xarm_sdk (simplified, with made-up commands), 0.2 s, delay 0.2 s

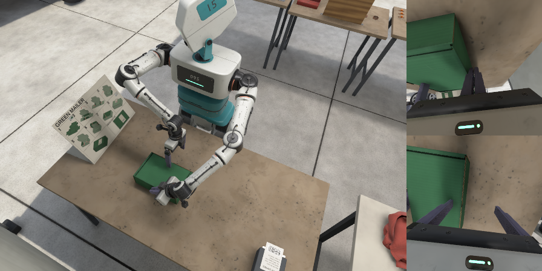R 400 32 86, 6 0 -100, -100 -1 -6, 128. L 617 34 65, -1 -67 -74, 100 -1 0, 4. Base. Camera 981 451 1220, -55 -25 -80, -47 88 4
right.set_servo_cartesian([400.4, 31.7, 85.6, -176.5, 0.1, -89.6])
right.set_gripper_position(849)
left.set_servo_cartesian([616.9, 33.6, 64.8, 179.7, 42.2, 89.1])
left.set_gripper_position(24)
base.move(0.0, 0.0, 0.0)

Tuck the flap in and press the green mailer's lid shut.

right.set_servo_cartesian([397.7, 39.0, 116.5, -174.8, 6.0, -117.3])
right.set_gripper_position(850)
left.set_servo_cartesian([625.4, 102.4, 139.5, 178.1, 40.9, 89.0])
left.set_gripper_position(238)
base.move(0.1, 0.0, 0.0)
